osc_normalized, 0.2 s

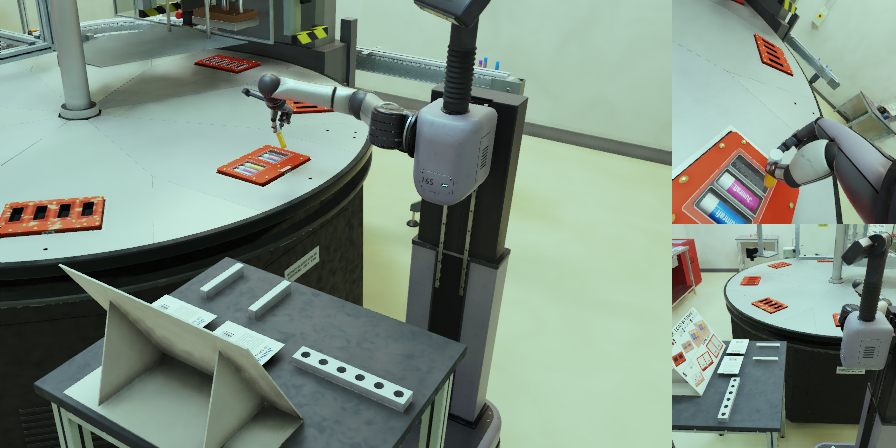R -160 -672 1018, 0 -18 -98, -100 2 0, 6, tips 13 26 104, 13 52 105, 6 38 52, -8 37 46. Base. Camera 1545 567 1791, -76 -45 -47, -52 85 3

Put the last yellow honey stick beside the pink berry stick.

[-0.002, -0.011, -0.081, 0.042, 0.006, -0.002, 1.00, 0.000, 0.000, 0.000, 0.000, 0.000, 0.000, 0.000, 0.000, 0.000, 0.000, 0.000, 0.000, 0.000, 0.000, 0.000]
